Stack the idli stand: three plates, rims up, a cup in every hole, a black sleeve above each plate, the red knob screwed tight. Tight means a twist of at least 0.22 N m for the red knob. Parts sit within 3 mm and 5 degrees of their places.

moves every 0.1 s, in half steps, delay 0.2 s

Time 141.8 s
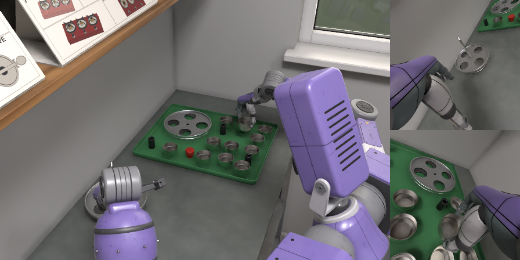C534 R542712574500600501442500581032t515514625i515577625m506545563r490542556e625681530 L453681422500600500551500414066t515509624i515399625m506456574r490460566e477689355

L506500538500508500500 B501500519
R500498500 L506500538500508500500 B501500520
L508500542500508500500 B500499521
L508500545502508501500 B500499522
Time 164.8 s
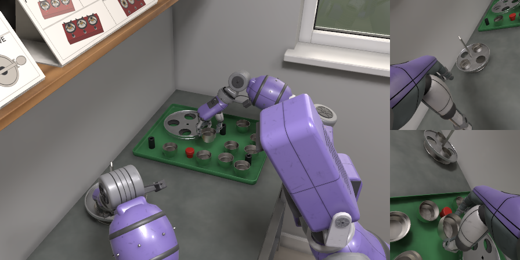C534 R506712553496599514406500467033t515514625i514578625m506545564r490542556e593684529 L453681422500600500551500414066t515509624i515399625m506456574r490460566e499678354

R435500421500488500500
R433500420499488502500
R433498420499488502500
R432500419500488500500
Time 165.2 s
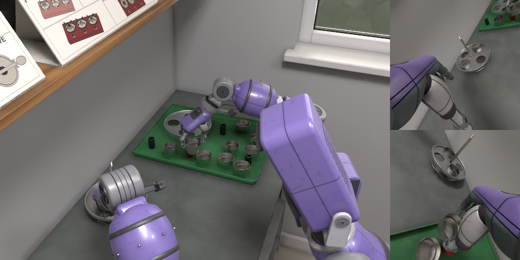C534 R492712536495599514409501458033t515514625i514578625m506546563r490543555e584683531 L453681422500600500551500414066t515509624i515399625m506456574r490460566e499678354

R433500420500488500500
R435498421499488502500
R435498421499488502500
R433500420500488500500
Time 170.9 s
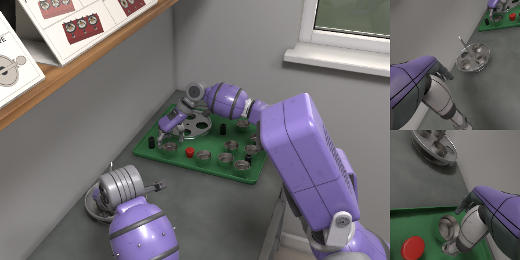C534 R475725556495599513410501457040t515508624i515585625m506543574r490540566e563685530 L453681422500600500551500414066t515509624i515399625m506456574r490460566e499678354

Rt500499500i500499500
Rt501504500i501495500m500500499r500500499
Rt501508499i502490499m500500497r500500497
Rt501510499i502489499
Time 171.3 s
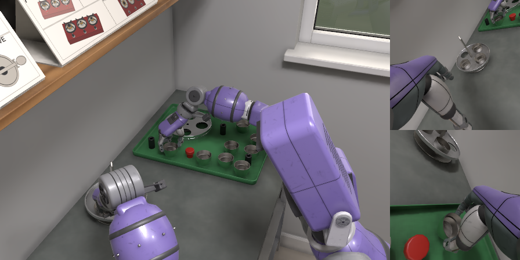C534 R475728556494599513410501457033t515513625i515579626m506543574r490540566e563685530 L453681422500600500551501414066t515509624i515399625m506456574r490460566e499678354

Rt500513498i501487498m500500497r500500497
Rm500500497r500500497
Rm500500497
R500496500t501512499m500500497r500500497
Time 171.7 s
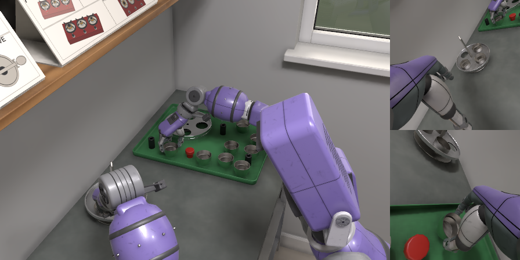C534 R475728556494599513410501457031t515514624i515578625m506543570r490540562e563685530 L453681422500600500551500414066t515509624i515399625m506456574r490460566e499678354

R500478500
R497456498m500500497r500501497
R489432489
R477424474500498500500m500500497r500501498
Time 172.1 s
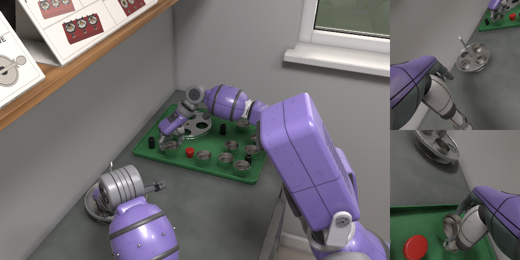C534 R475723556494599513410501457031t515514624i515578625m506543567r490541559e563685530 L453681422500600500551500414066t515509624i515399625m506456574r490460566e499678354

R457446451500494500500
R437480431500492500500m500501498r500501499
R426496419500492500500
R426500416500494500500
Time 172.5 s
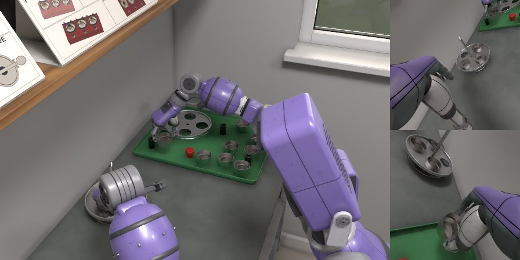C534 R467712546494599513411501454032t515514624i515578625m506544564r490542557e555685528 L453681422500600500551500414066t515509624i515399625m506456574r490460566e499678354

R427500418500494500500e445500480
R426498416500492500500e439494475
R426498419499492502500
R427500418499494502500
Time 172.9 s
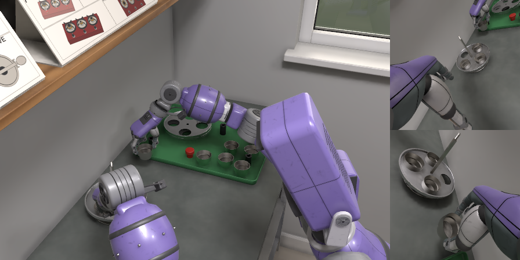C534 R451712528494599513414501449032t515514624i515578625m506544563r490542556e542685524 L453681422499600500551500414066t515509624i515399625m506456574r490460566e499678354

R427500418500494500500
R427498418502492501500
R431500423502492501500
R434500428500494500500
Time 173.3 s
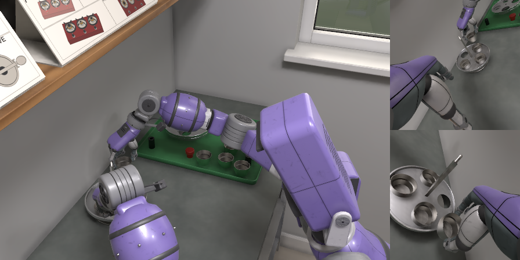C534 R436712511493599512417501445032t515514624i515578625m506544563r490542556e528684515 L453681422500600500551500414066t515509624i515399625m506456574r490460566e499678354

R449498442499496502500
R465498460
R484500482502498501500
hold
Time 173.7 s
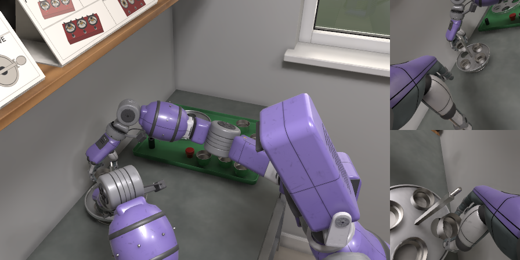C534 R425712498492599511419500442032t515514624i515578625m506544563r490542556e517683504 L453681422500600500551500414066t515509624i515399625m506456574r490460566e499678354

hold
hold
R500520500
R498538499
R498544499
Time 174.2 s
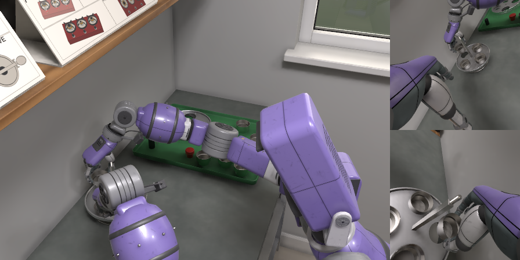C534 R424712497492599512419500441032t515514624i515578625m506544563r490542556e516684504 L453681422500600500551500414066t515509624i515399625m506456574r490460566e499678354

R500536500t502510499i501491499r500501499
R500530500t500503500i500497500r500501500
R500526500t500499500i500501500r500499500
R500516500t499499500i500501500r500499501
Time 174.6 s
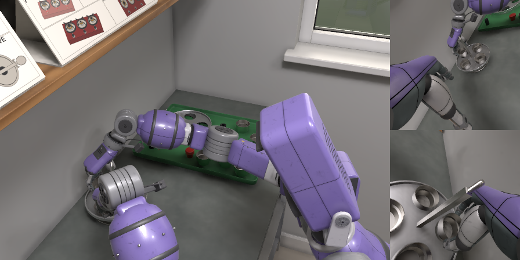C534 R424721497492599512419501441032t515514624i515578625m506544563r490543556e517688505 L453681422500600500551500414066t515509624i515399625m506456574r490460566e499678354

Rt500498500i500502500
Rt500498500i500502500
Rt500496500i500503500
Rt500498500i500503500m500499503r500499502
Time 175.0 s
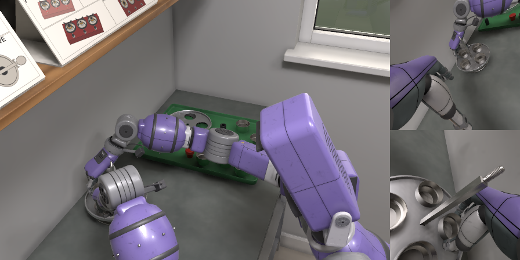C534 R424724497492599512419501441037t515511624i515581626m506544563r490542557e517689505 L453681422500600500551500414066t515509624i515399625m506456574r490460566e499678354

Rm500500506r500499505
R500496500t500501500m500499507r500498506e502492501
R500478500m500500506r500499506e500482500
R503456502498502499500t500503500i500498500m500500506r500499505
R518440516496506499500t500508500i500492500r500500503
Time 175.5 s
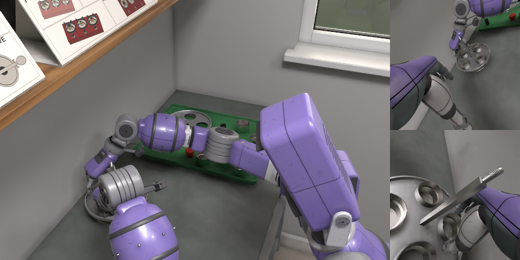C534 R424721497492599512419500441038t515510624i515583626m506543571r490540564e518687505 L453681422500600500551500414066t515509624i515399625m506456574r490460566e499678354

R535438533494512501500t500502500i500498500
R559462554492520501500t501506499i501494499m500500499r500501499
R575486569487526500500t500502500i500496500m499500500r500500501
R582502577484528500500t500504500i500495500m500500501r500500501
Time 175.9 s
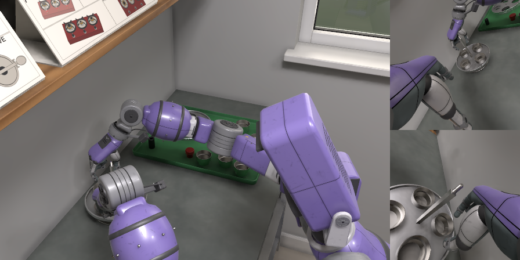C534 R431711503492599509414498449031t515515624i515578625m506544574r490540566e524684512 L453681422500600500551501414066t515509624i515399625m506456574r490460566e499678354

R582506574484528500500t500504500m500500501r500500501
R583506575484530500500t500504500i500496500m501500500r500500499
R583506575484528500500t500501500i500499500r500500499
R585506577486528499500t500502500i500497500
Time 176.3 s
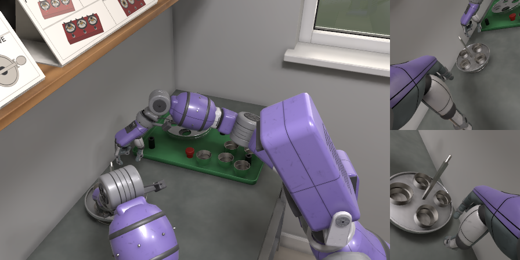C534 R448711520493600499405493469024t515520624i515573625m506543574r490540566e544686524 L453681422500600500551501414066t515509624i515399625m506456574r490460566e499678354

R585506577486528499500t500500501i500501500
R583506575484528500500t500501500m499500500r500500501
R585506577484530500500t500499500
R583506575486528499500
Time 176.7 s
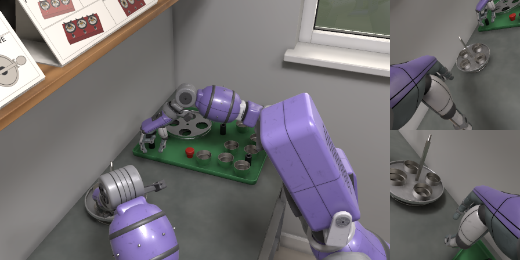C534 R466713536491599490401490491022t515521625i515573625m507543574r490540566e564684530 L453681422500600500551501414066t515509624i515399625m506456574r490460566e499678354

R585506577487528500500e574486502
R585506577487528500500
R585506577484530500500
R585508577486530499500
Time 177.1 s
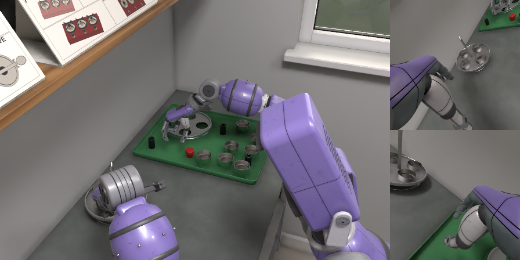C534 R484714552488598482401490513023t515520624i515573625m506543574r490540566e581681531 L453681422500600500551501414066t515509624i515399625m506456574r490460566e499678354

R582506574487528500500
R585506577486528502500
R583506573484528500500
R586506575486530499500
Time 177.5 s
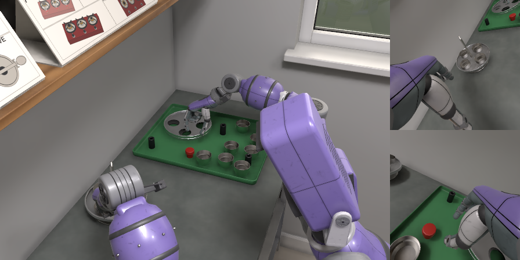C534 R502715568482595475407492535023t515520624i515573625m506543574r490540566e591678529 L453681422500600500551501414066t515509624i515399625m506456574r490460566e499678354

R583506573487528500500
R577506568487526500500
R572506564488524499500
R556504552491520498500
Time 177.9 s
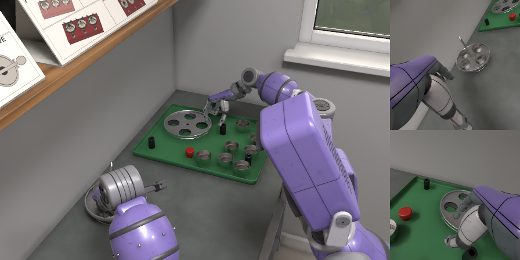C534 R521716586476592468417497556024t515520624i515573625m506543574r490540566e595678528 L453681422500600500551501414066t515509624i515399625m506456574r490460566e499678354

R542504538494514501500
R524502521497508500500
hold
hold
